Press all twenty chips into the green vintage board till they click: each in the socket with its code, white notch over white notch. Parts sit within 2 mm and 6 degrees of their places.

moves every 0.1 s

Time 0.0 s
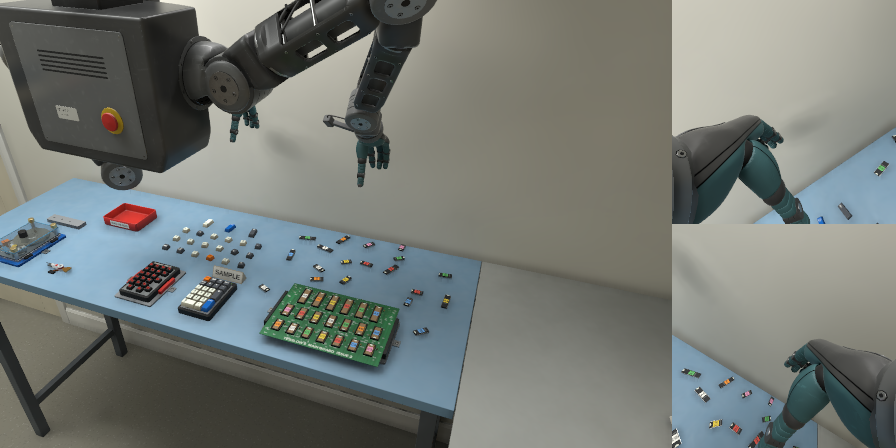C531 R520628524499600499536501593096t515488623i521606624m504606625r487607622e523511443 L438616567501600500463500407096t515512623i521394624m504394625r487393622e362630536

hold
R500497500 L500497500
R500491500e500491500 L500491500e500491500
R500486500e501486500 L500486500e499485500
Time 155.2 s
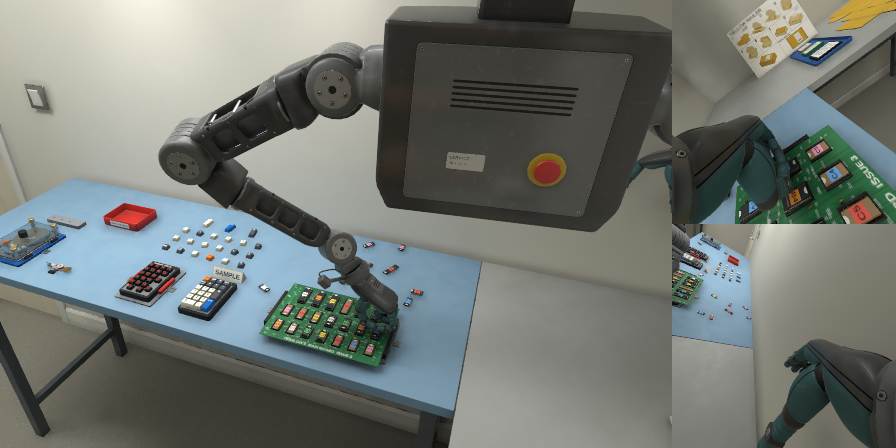C531 R672622484500600500440500580096t515488623i521606624m504606625r487607622e691504412 L526691451500600500406500534000t518462606i519445607m506456574r490460566e433588461

L500505500
L500509500
L500510500
L499512500
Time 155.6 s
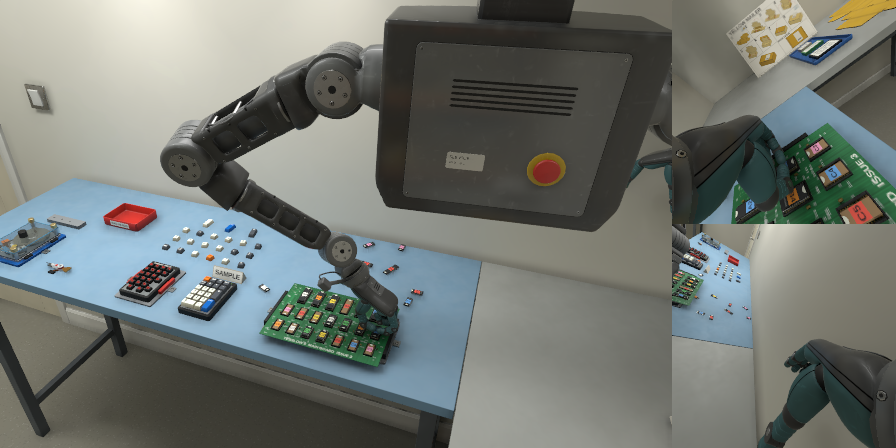C531 R672622485500600500440500580096t515488623i521606624m504606625r487607622e691504412 L526692451501600499406501534000t518462605i519445606m506456574r490460566e433589462

L499512500t500500501i499500501
Lt500496500i500503500m500500498r500500498
L498511501t501492498i501506499m500500497r500500497
Lt501490497i501508498m500500497
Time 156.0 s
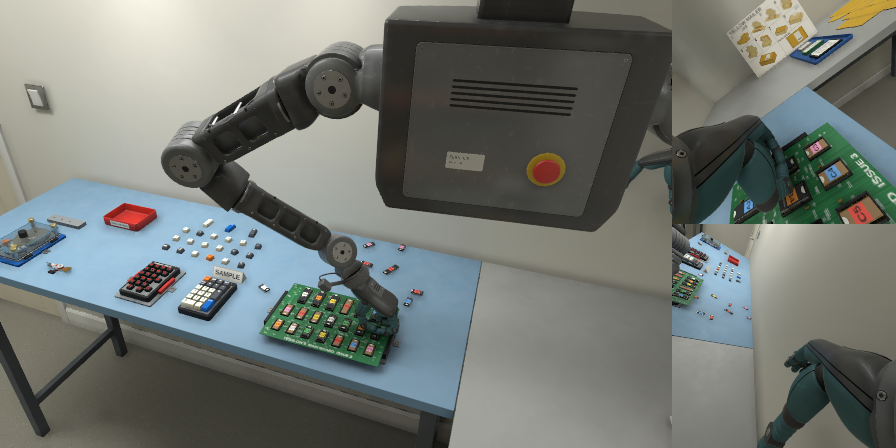C531 R672622484500600500440500580096t515488623i521606624m504606625r487607622e691504412 L527693451501600499406501534000t518460603i520447604m507456573r490459564e434589462

L497510501m500500497r500500497
L497503501t501495499i500504500
L497492501t500502502i499497502m500500501r500500501
L497484506500498500500t500511504i498489503m500501503r500500504
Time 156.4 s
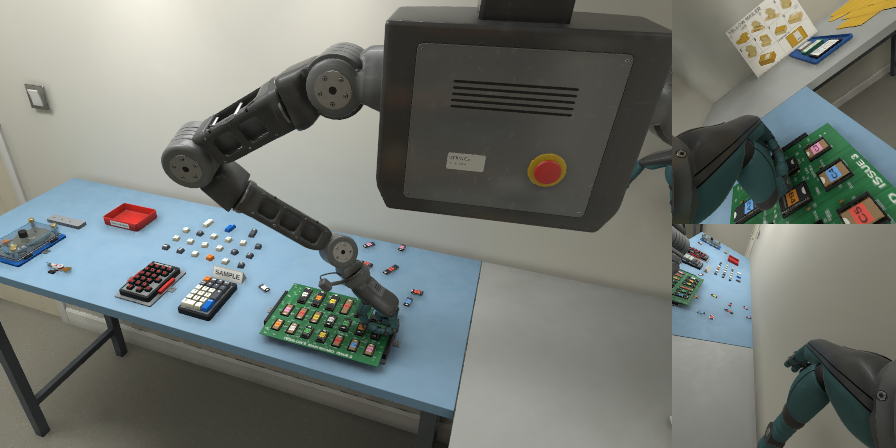C531 R673622484500600500440500580096t515488623i521606624m504606625r487607622e691504411 L526692451500600500406500534000t517459604i519447605m507456570r490459562e433588462

L498481515500492500500t500512502i498486503
L500487528500484500500t500511502m500500502
L500495543500475500500m500499502
L500499553500470500500i500499500
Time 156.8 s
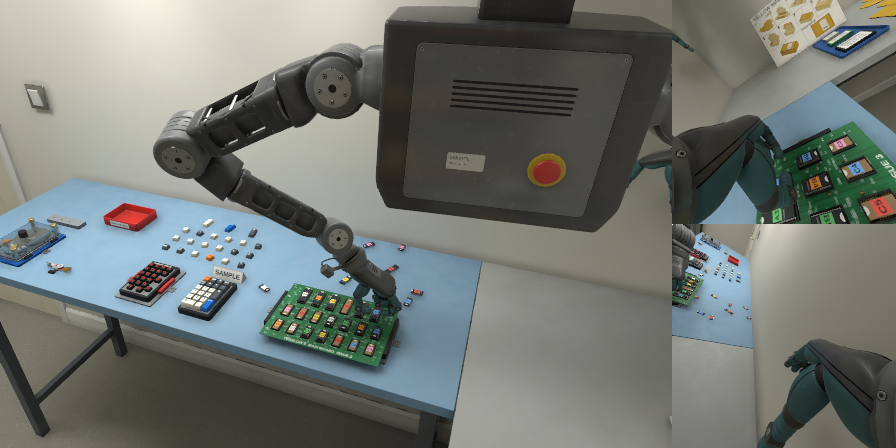C531 R672622484500600500440500580096t515488623i521606624m504606625r487607622e691504411 L526687462500600499401500513011t517472606i517434608m507457574r490459566e431584461

L499500556500469500500
L499500556500468500500
L499500556501468500500
L500501556501468500500
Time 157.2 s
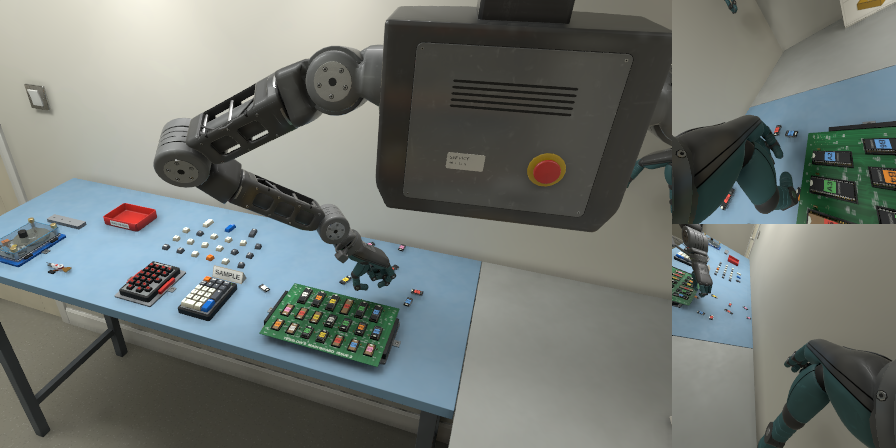C531 R672622484500600500440500580096t515488623i521606624m504606625r487607622e691504411 L525687486500600499406500467012t517472607i518434608m507456574r490459566e431587455

L500501556501468500500
L499502556501468500500
L498504556500468500500
L499506551500470500500
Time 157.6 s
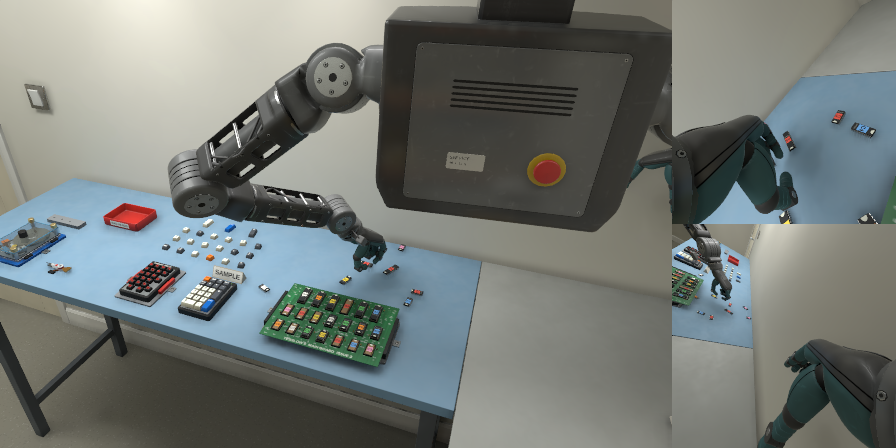C531 R672622484500600500440500580096t515488623i521606624m504606625r487607622e691504412 L524688510501600499431500428012t517472607i518434608m507456574r490459566e439600447

L500507542501475501500
L501506529501483501500
L501504518501490500500
L500503510501495500500
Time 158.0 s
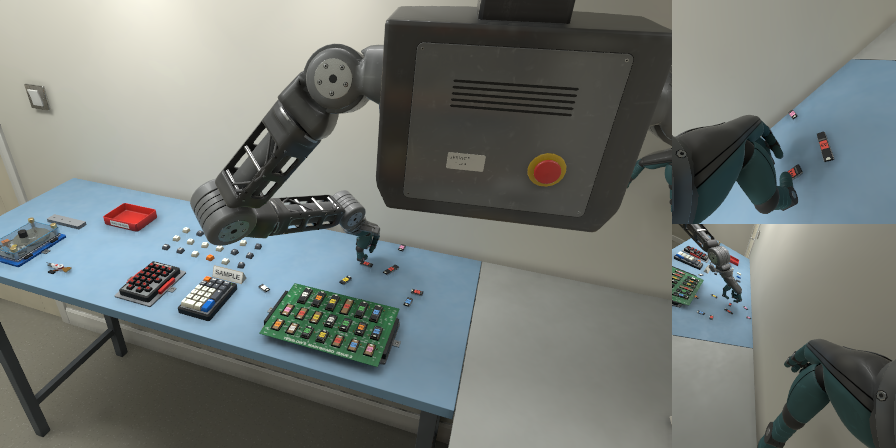C531 R672622484500600500440500580096t515488623i521606624m504606625r487607622e691504412 L524690523501600499453500412012t517472607i518434608m507456574r490459566e449611444

hold
hold
hold
hold
hold
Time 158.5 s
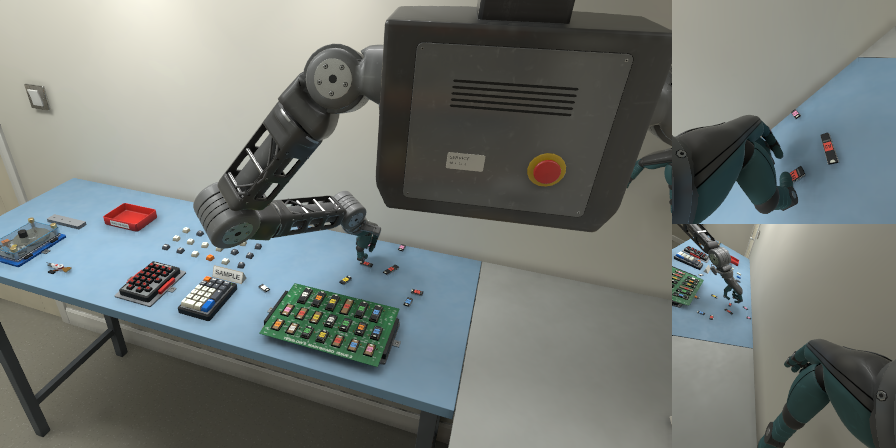C531 R672622484500600500440500580096t515488623i521606624m504606625r487607622e691504412 L524690524501600500454500411012t517472607i518434608m507456574r490459566e450611444

L500509500
L500519500
L500521500
L500517500
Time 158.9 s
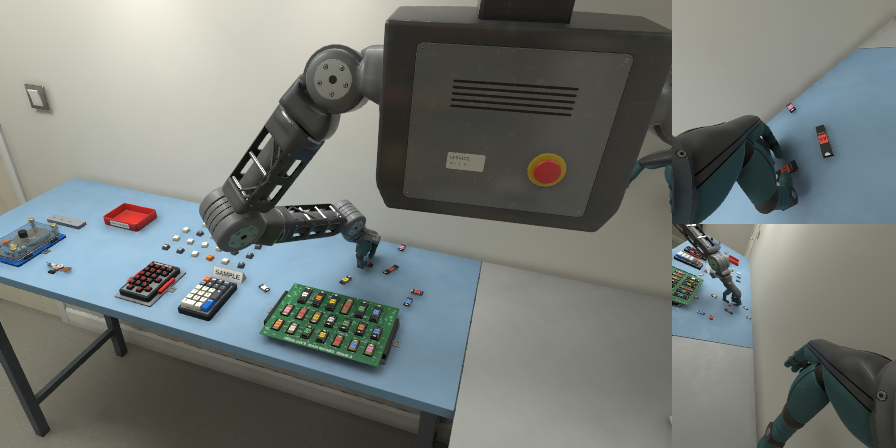C531 R672622484500600500440500580096t515488623i521606624m504606625r487607622e691504412 L524697524501600500454500411012t517472607i518434608m507456574r490459566e453613444

L500511500
L500506500
L500503500
hold
hold
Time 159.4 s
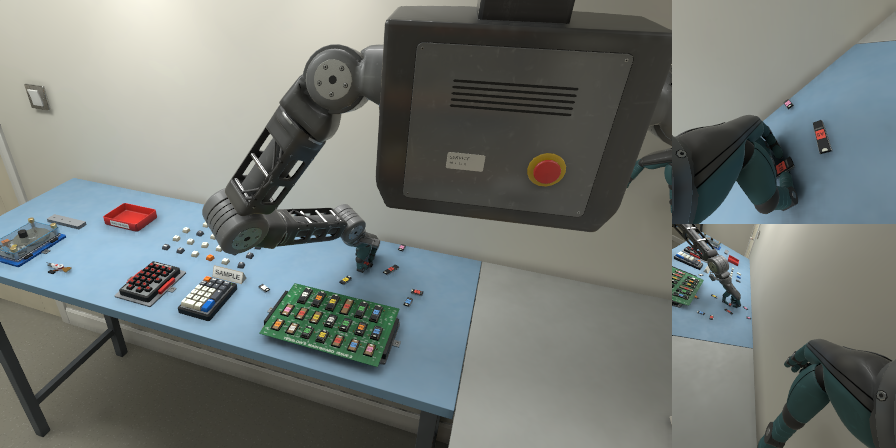C531 R672622484500600500440500580096t515488623i521606624m504606625r487607622e691504412 L524700524501600500454501411012t517472606i518434607m507456574r490459566e454614444

Lt500495500i500505501
hold
hold
Lt500498500i501505500
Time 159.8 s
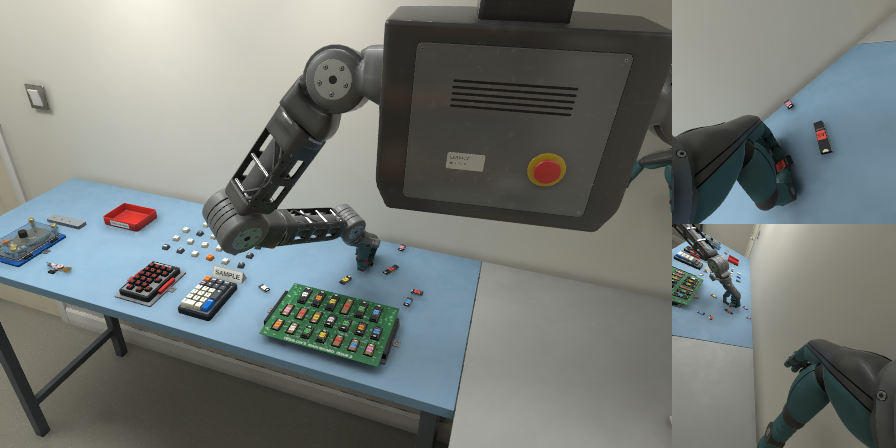C531 R672622485500600500440500580096t515488623i521606624m504606625r487607622e691504412 L524699524501600500454501411006t518468607i518438608m507456574r490459566e454614444

hold
Lt500502500i500501500
Lt500500499i500502499m500500498r500500499
Li500502498m500500497r500500497
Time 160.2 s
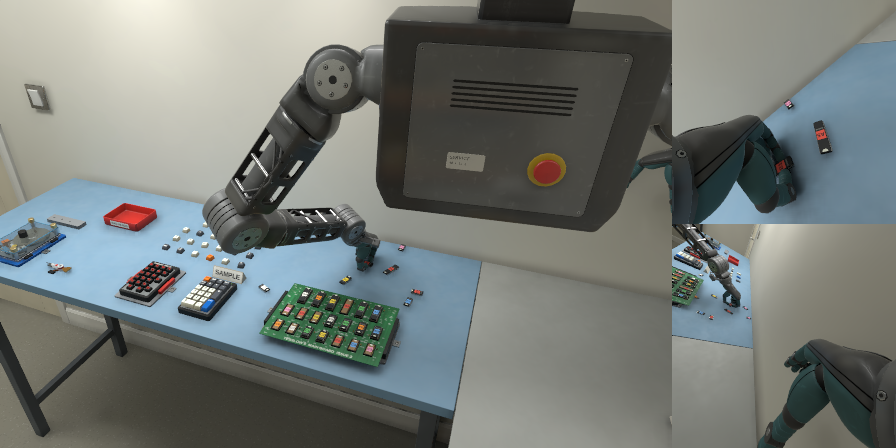C531 R672622484500600500440500580096t515488623i521606624m504606625r487607622e691504412 L524700524501600500454501411006t517468606i518440608m507456573r490459565e454614444

L500497499t500497499i500503499m500500497
L500490499m500500497r500500497
L497482496500496500500m500500497r500500497
L491475488500489500500t501497499i501503499m500500497
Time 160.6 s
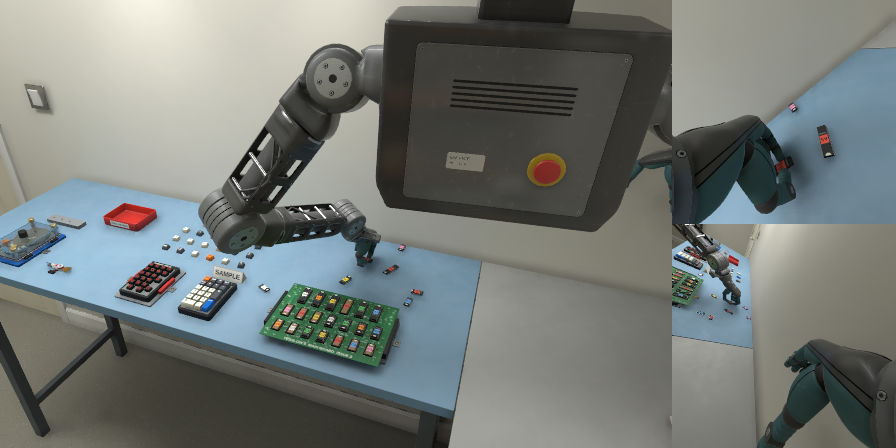C531 R672622485500600500440500580096t515488623i521606624m504606625r487607622e691504411 L523694523501600500458500409004t517468606i518440608m507456569r490459561e453613442

L481475473499478500500m500500497r500499498
L471480459499466500500i501504499m500500497r500499498
L463488450500458500500
L460495447500455501500
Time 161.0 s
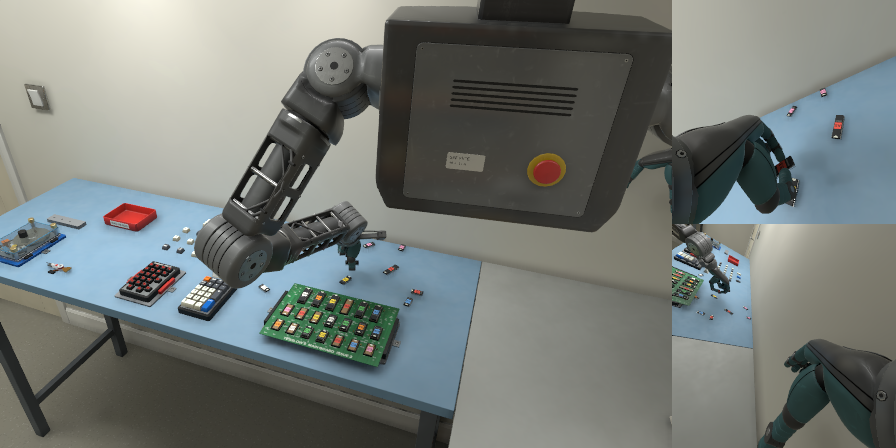C531 R672622484500600500440500580096t515488623i521606624m504606625r487607622e691504412 L510687506502600499507499400004t518467607i519441608m507456566r490458559e459611414

L459499447500454502500e551483425
L459501447500454502500e533478447
L460502447500454501500e511477467
L460504447500454501500e498480480
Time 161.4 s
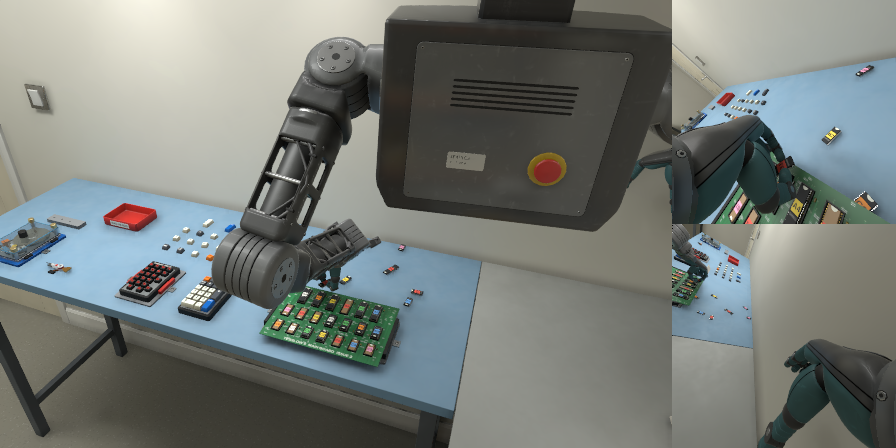C531 R672622484500600500440500580096t515488623i521606624m504606625r487607622e691504412 L493687483501600500567499426004t518468607i519441608m507456566r490458559e472603391

L465505452500458501500e494484488
L472506460500466501500e498489491
L480506471500475501500e500493494
L488505482500485500500e498497498
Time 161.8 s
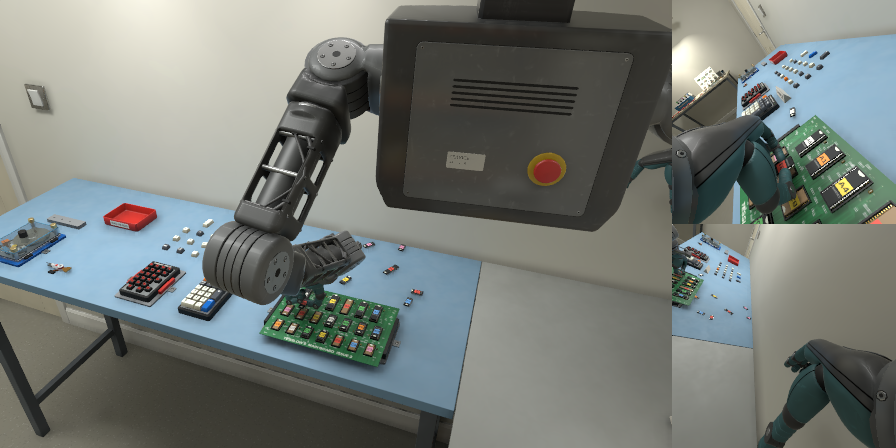C531 R672622484500600500440500580096t515488623i521606624m504606625r487607622e691504412 L483689468500600500593500463004t518468607i519441608m507456566r490458559e471597386

L494503492500492500500e497499501
hold
hold
hold
hold
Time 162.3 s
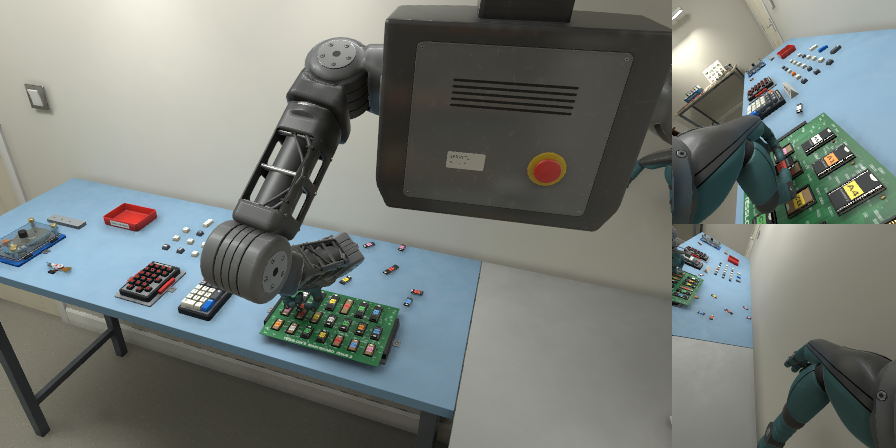C531 R672622484500600500440500580096t515488623i521606624m504606625r487607622e691504412 L482690467500600500594500467004t518468607i519441608m507456566r490458559e470597386

hold
L500504500499501500500
L501508499500502500500
L501509500500502500500
L500507500
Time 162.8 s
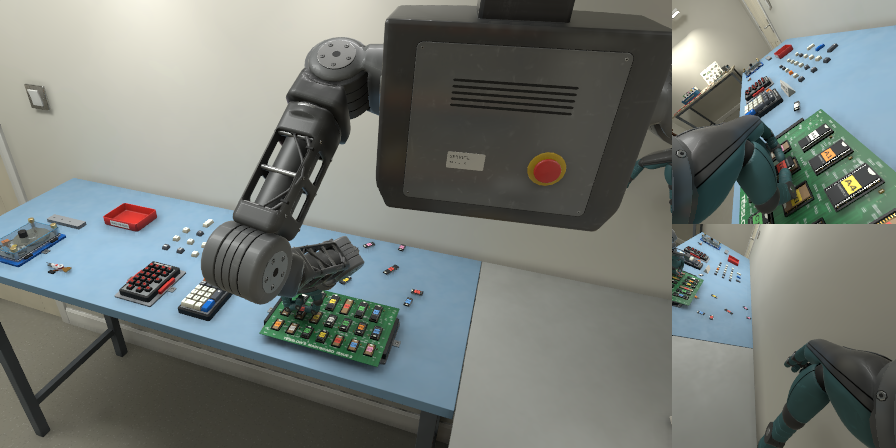C531 R672622484500600500440500580096t515488623i521606624m504606625r487607622e691504412 L482692466500600500594500465004t518468607i519441608m507456566r490458559e470598387

L500504500
L500502500
hold
L500501500
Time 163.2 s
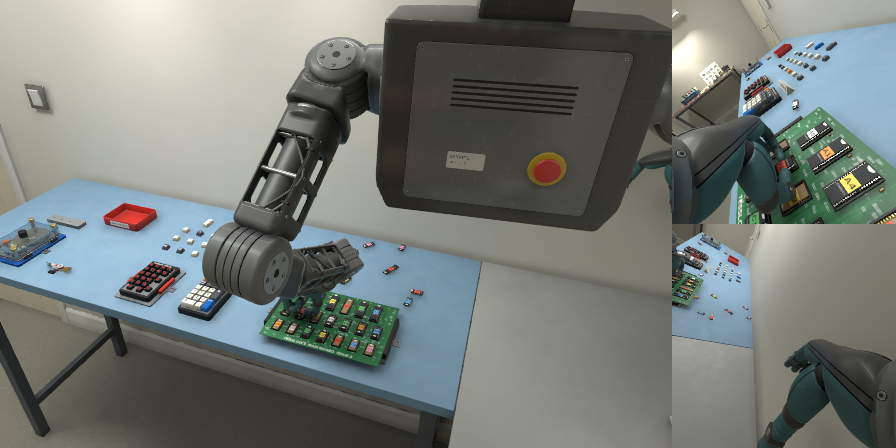C531 R672622484500600500440500580096t515488623i521606624m504606625r487607622e691504412 L482693467500600500594500465004t518468607i519441608m507456566r490458559e470598387

hold
hold
Lt500499499i500502499
Lt499500500i500501500
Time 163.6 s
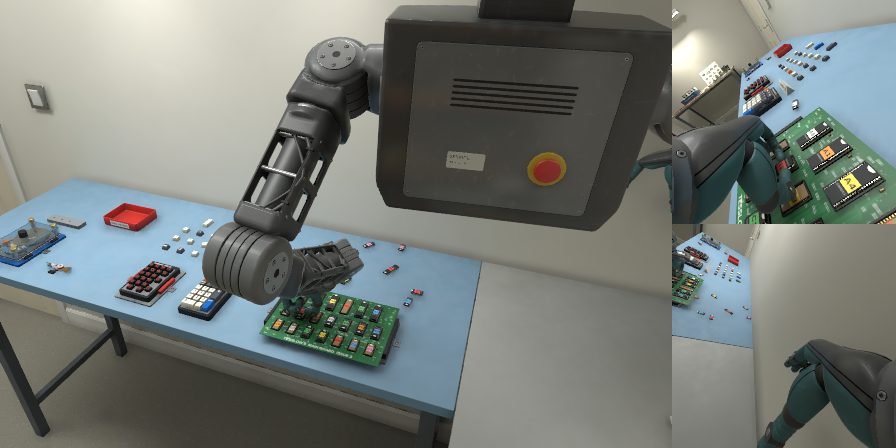C531 R672622484500600500440500580096t515488623i521606624m504606625r487607622e691504412 L482693467500600500594500465004t518468607i519441608m507456566r490458559e470598387

Lt500502500i500498500
Lt500505501i500495500
hold
Lt500503500
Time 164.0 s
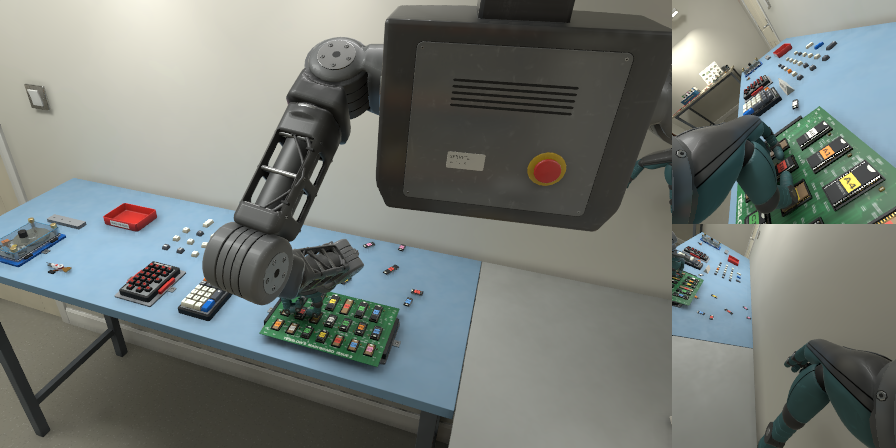C531 R672622484500600500440500580096t515488623i521606624m504606625r487607622e691504412 L482694466500600500594499465011t518472607i519436608m507456566r490458559e471598387

Lt500500499i499498500m500500503r500501502
Lt500499499m500501505r500501505
L500497500m500500506r500501505
L500491500m499500505r500500504
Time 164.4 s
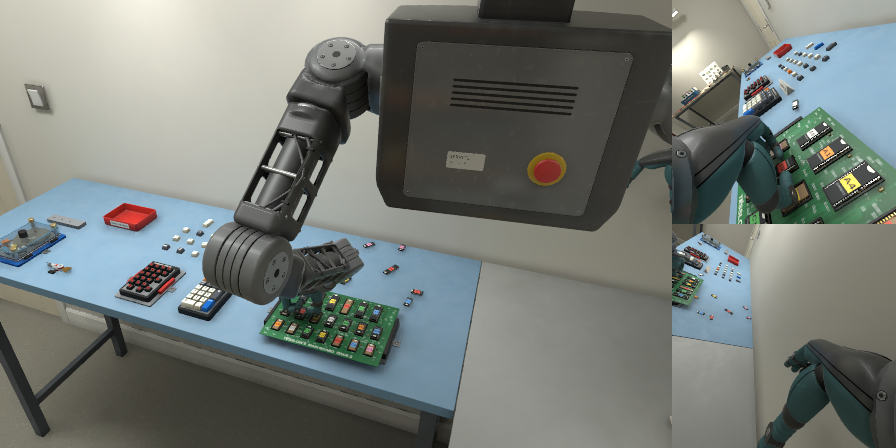C531 R672622484500600500440500580096t515488623i521606624m504606625r487607622e691504412 L482693466500600500594499465011t518471606i518435608m507457572r490460564e470598387

L500490500r500500503
hold
Lm500500501
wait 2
L501500500t499495500i500505500
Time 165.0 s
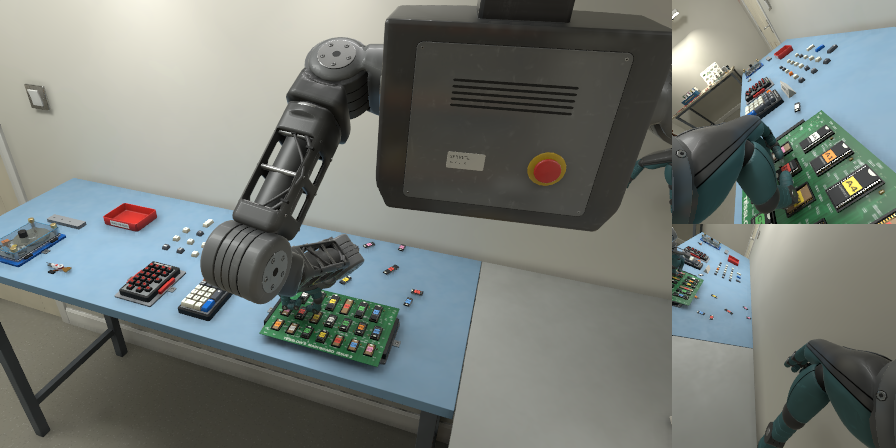C531 R672622484500600500440500580096t515488623i521606624m504606625r487607622e691504412 L482691466500600500594500465011t518471606i518435608m506457574r490460566e470597386

hold
L501501499i501505500
Lt500498500i501505500
L500502500i501505500
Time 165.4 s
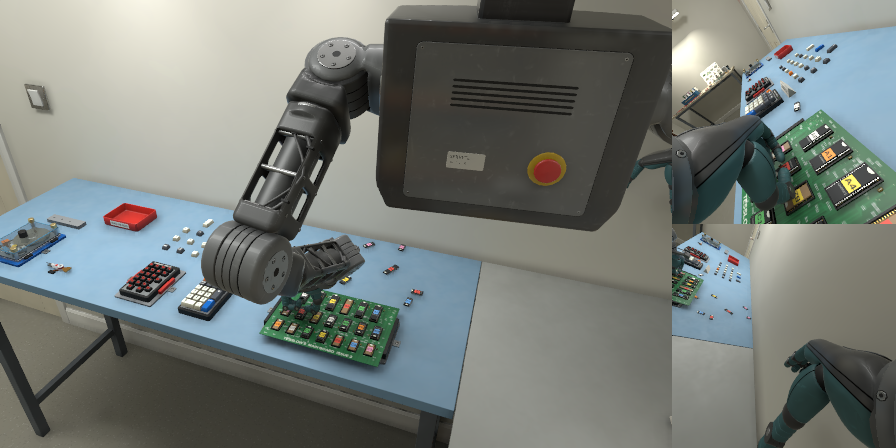C531 R672622484500600500440500580096t515488623i521606624m504606625r487607622e691504412 L482691466500600500594500465002t517466606i519441608m506457574r490460566e470597386

L500503500t500502500i500501499
L500507500t500499499i500503498m500500499r500500499
L500510500t500497500i500501500m500500501r500501500
L500511500t500496500m500500501
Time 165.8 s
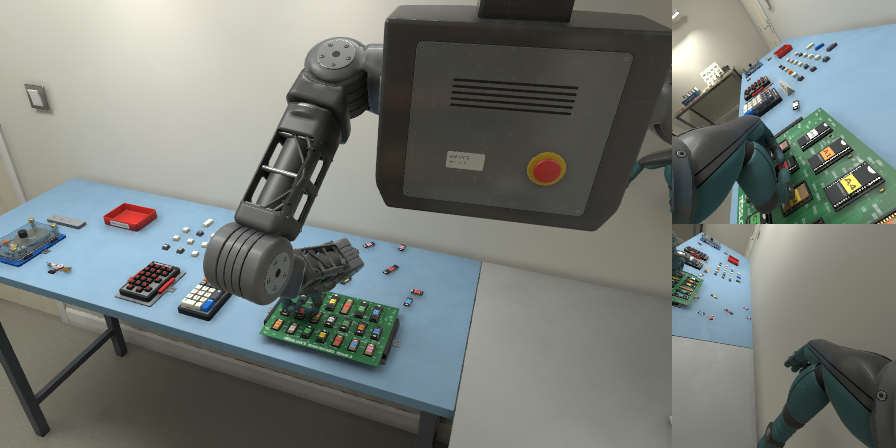C531 R672622484500600500440500580096t515488623i521606624m504606625r487607622e691504412 L482693466500600500594500465002t517467607i519444605m506457574r490460566e471598387

L502511499t501497498i500500501m500499500e499504504
L502511499t501492496i500504500m500500497r500499498
Lt501488494i501507499r500500497
Lm500500497r500500497
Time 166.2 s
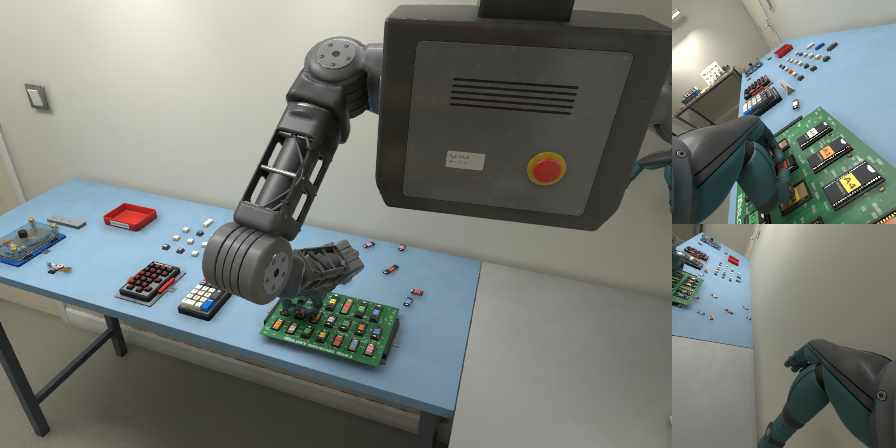C531 R672622484500600500440500580096t515488623i521606624m504606625r487607622e691504412 L482694466500600501594500465001t517467606i519445603m506457572r490460564e471598387

Lm500500497r500500497
L501507500t502490495
L501497500t502493497i500501502m500500499r500500499
L502487501499501500500t501501499i499493504m500500502r500500503
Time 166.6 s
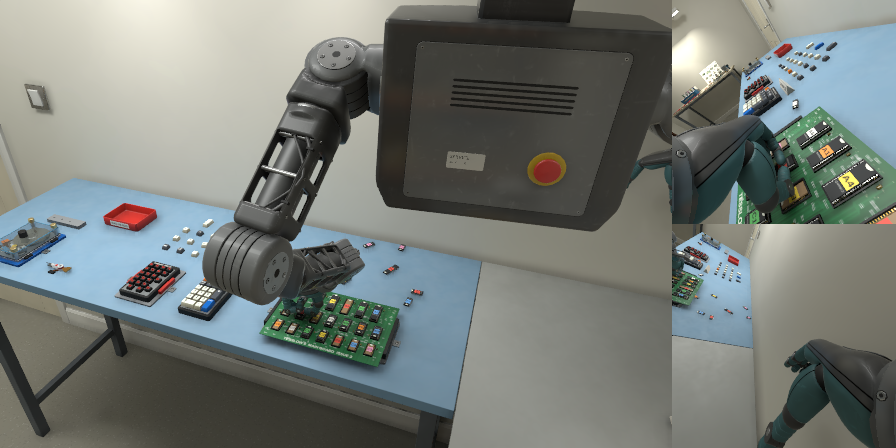C531 R673622484500600500440500580096t515488623i521606624m504606625r487607622e691504412 L483692466501600500594499465000t518463605i520447604m506456569r490460561e471598387

L505481509500503500500t500507501i498487504r500500505
L510483519500505500500t499511504i498488503m500500502
L519491535500508500500t499507501m500500502e499521520
L526497548500511500500m500500503e501532532
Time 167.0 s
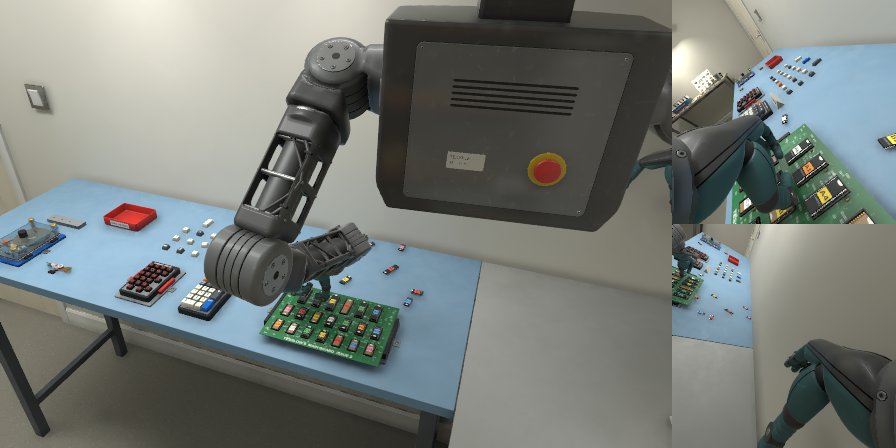C531 R672622484500600500440500580096t515488623i521606624m504606625r487607622e691504412 L488687477500600500590500457012t517473607i518434608m506456572r490460566e470601390

L529500554500512500500t500500499e505535538
L530500554500512500500e509533540
L530500553500512500500e510530542
L529500553500512500500e511528543
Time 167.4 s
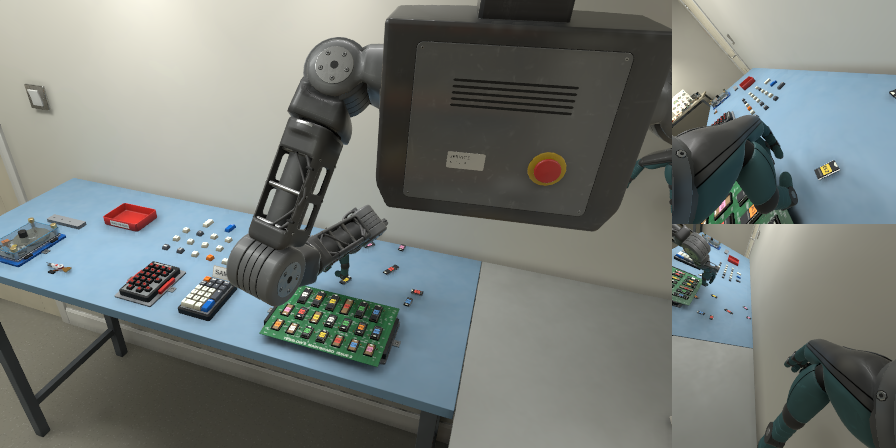C531 R672622484500600500440500580096t515488623i521606624m504606625r487607622e691504412 L501687500500600500581500441012t517472606i518434608m506456574r490460566e473615407

L529500553500512500500e512525544
L530500554500513499500e513521545
L530500554500513499500e514517546
L529500553500512500500e515514546
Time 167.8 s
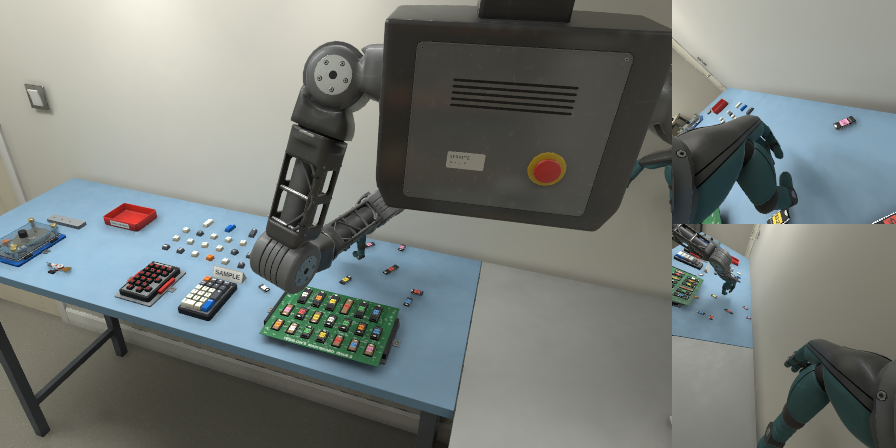C531 R672622484500600500440500580096t515488623i521606624m504606625r487607622e691504412 L513687523500600500569499427012t517472606i518434608m506456574r490460566e479624426

L529502553500512500500e517512547
L529505552500512499500e517508546
L525506544501510499500
L519506534501508500500
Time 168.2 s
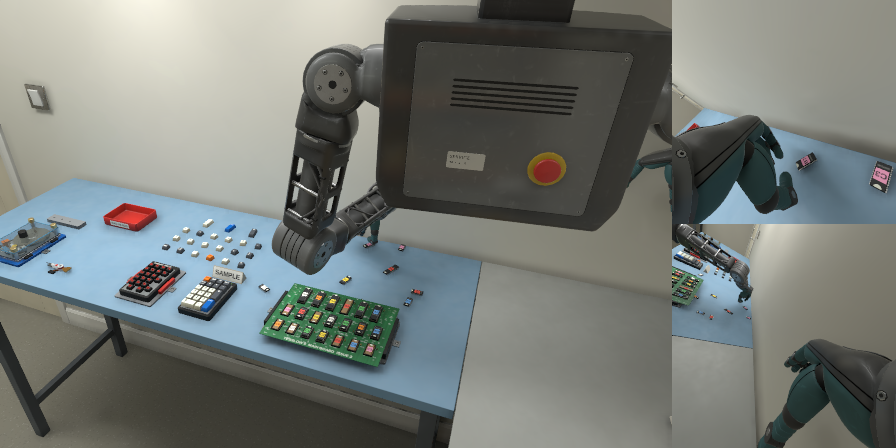C531 R672622485500600500440500580096t515488623i521606624m504606625r487607622e691504412 L524689543500600500556500417012t517472606i518434608m506456574r490460566e486628446

L512506521500505500500
L507504512500503499500
L503502505
hold
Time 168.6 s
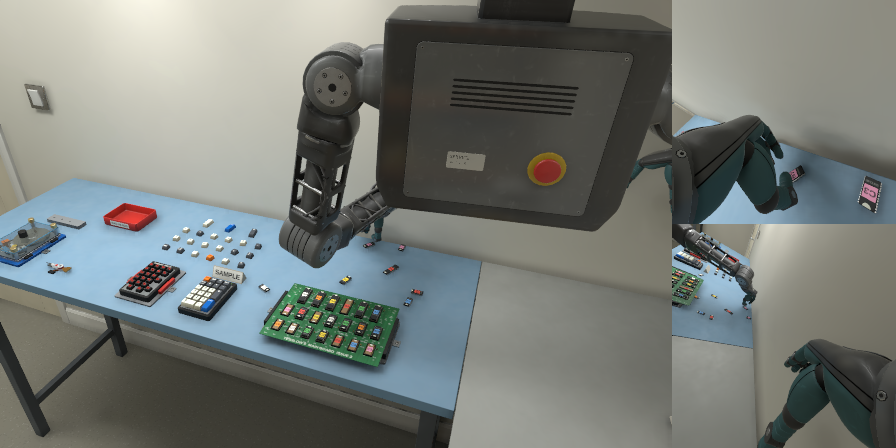C531 R672622484500600500440500580096t515488623i521606624m504606625r487607622e691504412 L527690548501600500553499415012t517472606i518434608m506456574r490460566e489628451

hold
hold
hold
L500510500
L500520500
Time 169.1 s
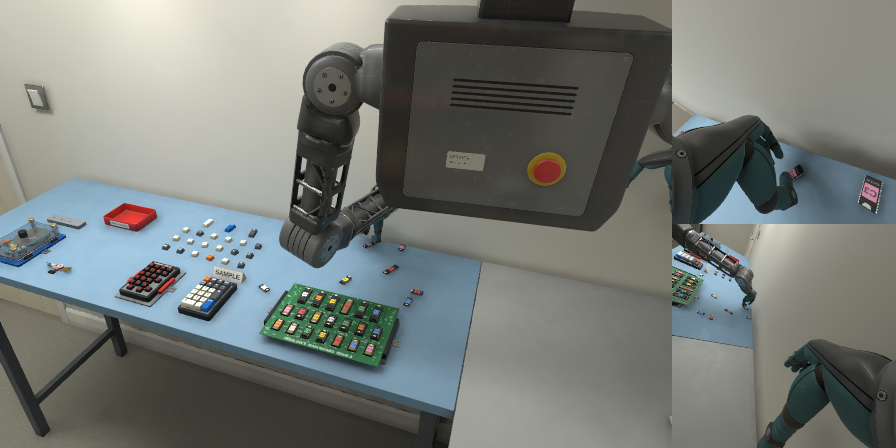C531 R672622484500600500440500580096t515488623i521606624m504606625r487607622e691504412 L527694548501600500553499415012t517472606i518434608m506456574r490460566e489628452

L500521500
L500517500
L500511500
L500506500
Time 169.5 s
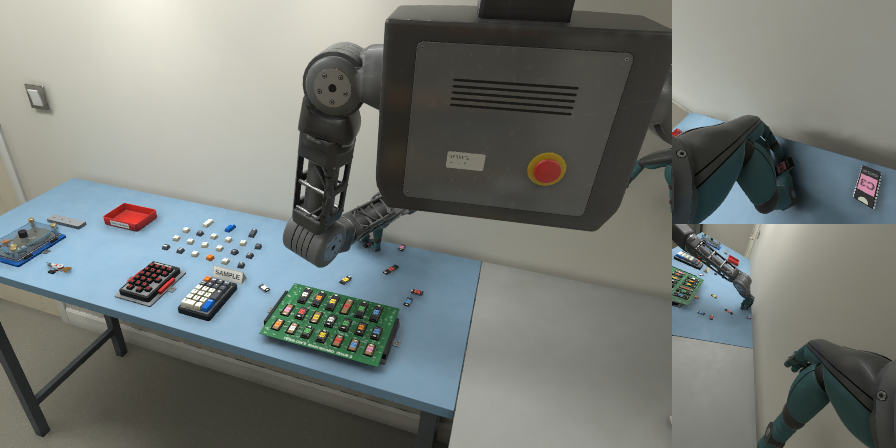C531 R672622484500600500440500580096t515488623i521606624m504606625r487607622e691504412 L527699548501600500553499415012t517472606i518434608m506456574r490460566e491629452

L500503500
hold
hold
Lt500495500i500504501
hold
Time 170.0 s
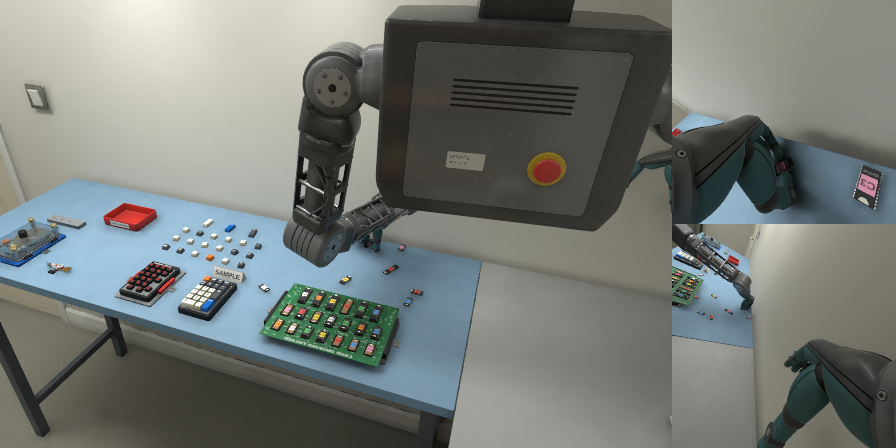C531 R672622485500600500440500580096t515488623i521606624m504606625r487607622e691504412 L527700548501600500553500415009t517470606i518435608m506456574r490460566e491629452

Li500505500
Lt500498500i500505500
hold
Lt500502500i500501500
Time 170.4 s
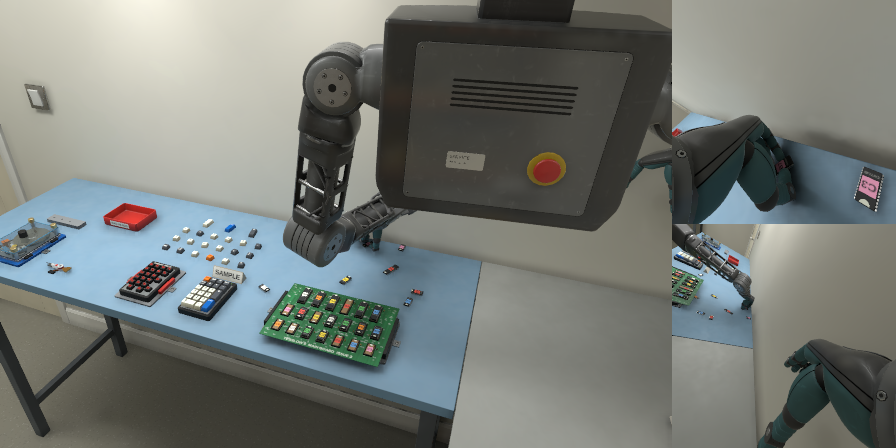C531 R672622485500600500440500580096t515488623i521606624m504606625r487607622e691504412 L527699548501600500553500415005t517468607i518439608m506456574r490460566e491629452

Lt500500499i500502499m500500499r500500499
Lm500500497r500500497
L500498499t501498499i501503499
L500492499i501504499m500500497r500500497
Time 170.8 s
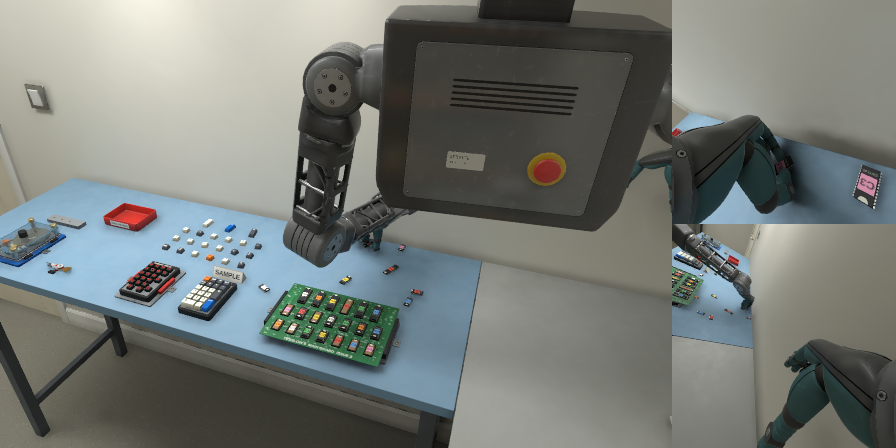C531 R672622484500600500440500580096t515488623i521606624m504606625r487607622e691504412 L527698548501600500553499415004t518468606i519440607m506456571r490460563e490629452

L500484500t500498499m500500497r500500497
L500480500t500497499m500500497e493499500
L496479495500499501500m500500497r500499497e491499496
L490480487500497501500m500500497
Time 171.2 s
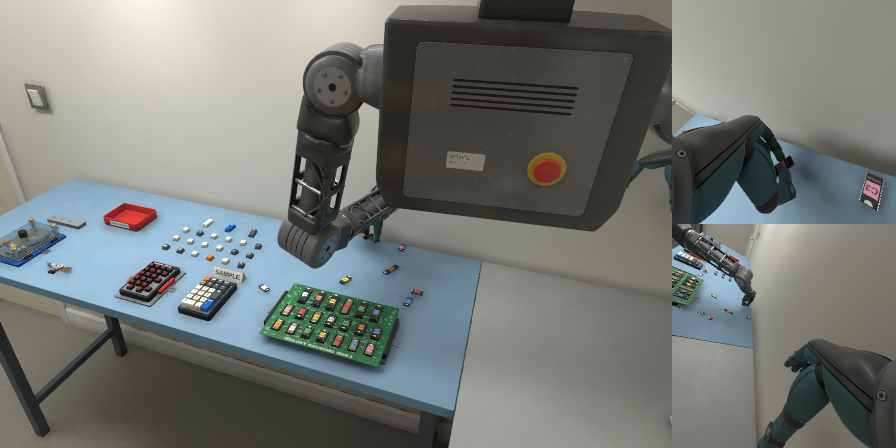C531 R672622485500600500440500580096t515488623i521606624m504606625r487607622e691504412 L526691547500600500554500416004t518467606i519440608m506456568r490459560e488628451

L482484474500494500500
L473490460500490500500
L466496451500488500500
L464499449500488500500e479490454
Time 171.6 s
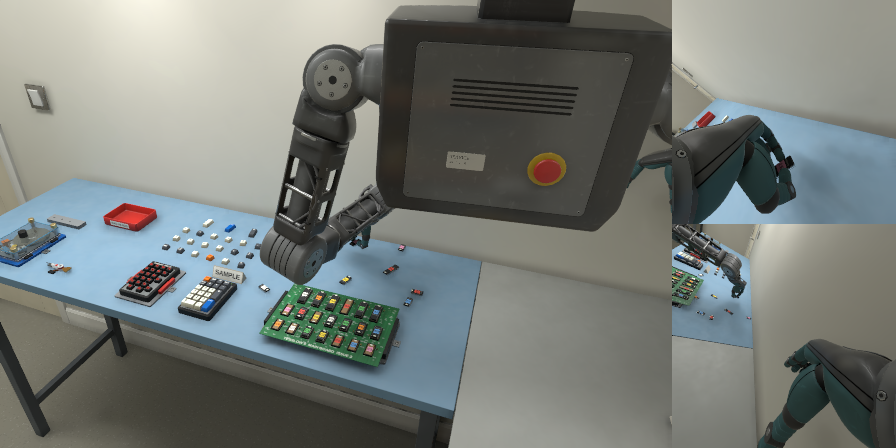C531 R672622484500600500440500580096t515488623i521606624m504606625r487607622e691504412 L514687529501600500565500424004t518467606i519440608m506456566r490459559e481627436

L464500449499487500500e479486455
L464500449499487500500e482483456
L465500449500487500500e484480455
L465501449500487501500e486478456
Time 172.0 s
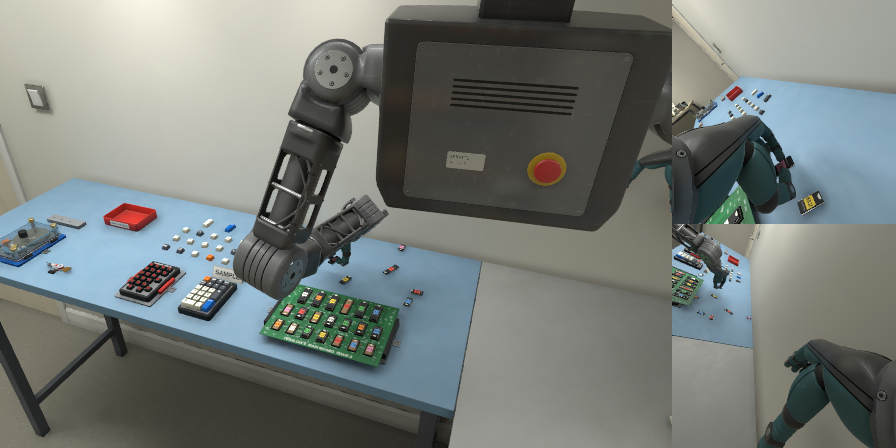C531 R672622484500600500440500580096t515488623i521606624m504606625r487607622e691504412 L497687505501600500580499440004t518467606i519440608m506456566r490459559e472617412

L464500449500487501500e487475457
L464500449500488500500e489471458
L464502449500488500500e491469460
L465504449500487500500e494468464
